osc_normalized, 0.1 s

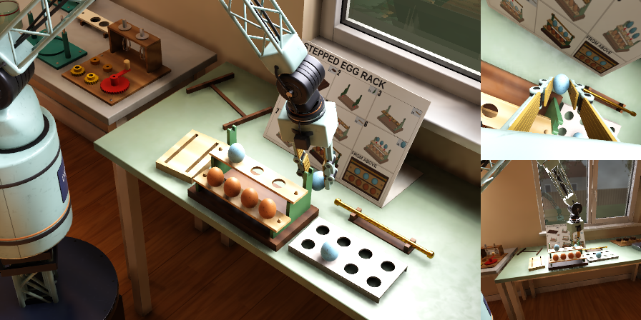R 790 -283 87, 21 9 -97, 83 -55 13, 42. Base. Camera 321 -1685 1390, 14 75 -65, 98 -18 1

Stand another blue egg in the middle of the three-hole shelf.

[-0.003, 0.002, 0.044, 0.074, 0.019, -0.093, 0.55, 0.000, 0.000, 0.000]
